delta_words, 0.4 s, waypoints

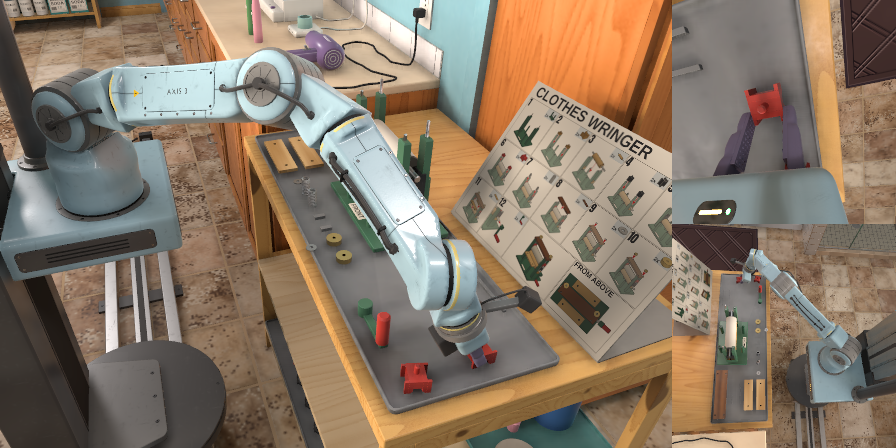R 205 610 528, 40 91 13, 32 0 -95, 33. Base. Camera 644, 0 58 81, 100 -1 0

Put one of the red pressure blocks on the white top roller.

R left 21 up 109 away 83 tipaway 0 close 10 B500500500
